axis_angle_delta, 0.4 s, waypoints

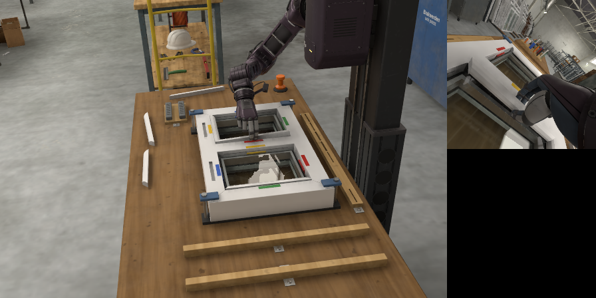R 311 62 924, 2 18 -98, 0 98 18, 14, tips 13 24 104, 20 50 105, 6 50 105, -8 37 47, -18 35 42. Base. Camera 519 1354 1675, -8 -85 -52, -99 12 -5

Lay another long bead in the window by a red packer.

position: 0.1 0.1 0.0; rotation: 0.77 -0.56 -0.31 0.1; gripper: 2.1; thumb: 0.0 -0.5 0.0; index: 0.0 0.4 0.0; middle: 0.0 0.4 0.0; ring: 0.0 0.0 0.0; little: 0.1 -0.1 0.1
base: 0.0 0.0 0.0
